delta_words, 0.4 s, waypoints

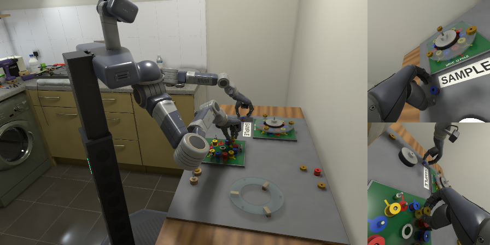R 189 634 1053, 25 97 -7, 61 -10 78, 16, tips 16 32 124, 24 63 125, 7 63 125, -10 43 57, -22 42 52. L 302 655 1340, 0 100 0, -100 0 -1, 37, tips 15 -21 124, 23 -73 125, 6 -74 125, -10 -40 66, -21 -39 59. Base. Camera 707, -3 45 89, 100 6 0

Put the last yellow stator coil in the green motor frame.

R down 22 near 1 tipaway 0 close 15t500506498i499496499m500496499r500501499l500499500 L down 19 near 1 tipaway 0 close 7t500494500i500504500m500504500r500500500l501500500 B500500500
